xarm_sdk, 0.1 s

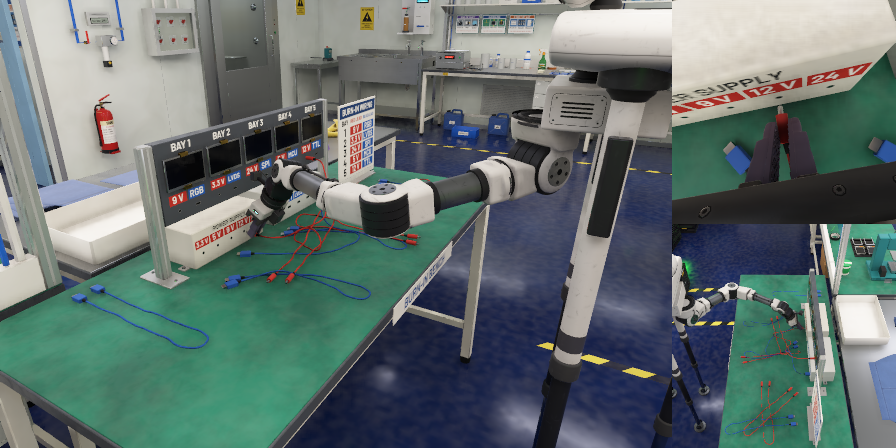R 926 98 45, 55 -3 -83, -5 -100 0, 11. Base. Camera 165 1074 587, 42 -82 -39, -89 -46 -1
arm.set_servo_cartesian([925.8, 98.2, 44.6, 179.7, -33.5, -2.7])
arm.set_gripper_position(82)
base.move(0.0, 0.0, 0.0)

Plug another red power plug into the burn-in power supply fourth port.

arm.set_servo_cartesian([931.6, 96.3, 43.3, 179.8, -35.4, -2.5])
arm.set_gripper_position(0)
base.move(0.1, 0.0, 0.0)
